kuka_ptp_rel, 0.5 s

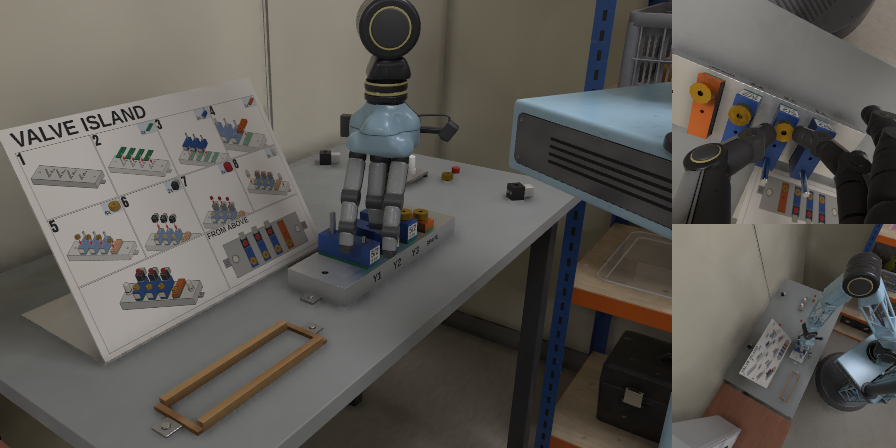R joints -29 33 11 137 -30 13 -72, 398 273 87, 0 0 -100, -76 65 0, 17, tips 0 -21 175, 30 96 176, 0 19 177, -30 96 176. Torso joints 549. Base. Camera -406 702 460, 84 -37 -39, -40 -91 -1

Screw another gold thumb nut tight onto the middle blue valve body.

PTP_REL {A1 1.08, A2 -1.50, A3 1.08, A4 0.13, A5 1.67, A6 1.40, A7 -1.78}
GRIP(19.7)
SET_thumb({thumb_x 0.0, thumb_y -25.3, thumb_z 9.5})
SET_index({index_x 0.0, index_y 2.7, index_z -1.2})
SET_middle({middle_x 0.0, middle_y 36.7, middle_z 16.6})
SET_ring({ring_x 0.0, ring_y 1.2, ring_z 0.3})
